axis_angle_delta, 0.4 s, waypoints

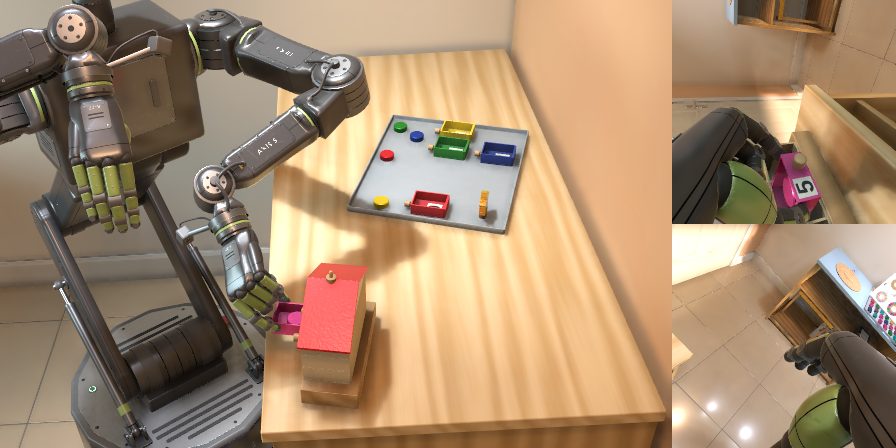R 473 -162 360, -1 0 -100, 94 -34 -1, 96, tips 15 -12 123, 21 106 124, 4 106 125, -13 107 122, -28 104 102. L 542 12 91, 48 45 -75, -68 73 0, 28, tips 14 -17 124, 15 -77 125, 7 -45 63, -10 -43 56, -22 -42 51. Base. Camera 1395 -447 1000, -66 45 -61, 59 81 -4

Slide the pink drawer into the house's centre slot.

right position: 0.0 0.1 0.0; rotation: -0.95 -0.31 0.04 0.1
left position: 2.1 2.1 0.0; rotation: -0.75 0.49 0.45 0.6; gripper: 1.3; thumb: 0.0 -1.2 -0.2; index: 0.2 1.2 -0.2; middle: 0.0 0.0 0.1; ring: 0.1 0.1 0.1; little: 0.0 0.0 0.0
base: 0.0 0.0 0.0
